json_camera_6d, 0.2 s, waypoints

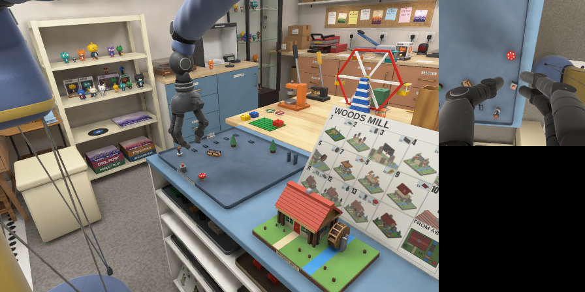R -99 -20 968, 7 91 42, -78 31 -54, 28, tips 0 -26 176, 15 24 178, -15 25 178. Camera 544, -7 -90 -43
{"arm": {"position": [-0.099, -0.020, 0.968], "rotation": [0.623, 0.286, -0.728, -0.779, 0.311, -0.544], "gripper": 0.028, "thumb": [0.000, -0.026, 0.176], "index": [0.015, 0.024, 0.178], "middle": [-0.015, 0.025, 0.178]}}

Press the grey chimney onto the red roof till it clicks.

{"arm": {"position": [-0.135, -0.018, 1.005], "rotation": [0.630, 0.289, -0.721, -0.774, 0.308, -0.554], "gripper": 0.028, "thumb": [0.000, -0.026, 0.176], "index": [0.015, 0.024, 0.178], "middle": [-0.015, 0.025, 0.178]}}
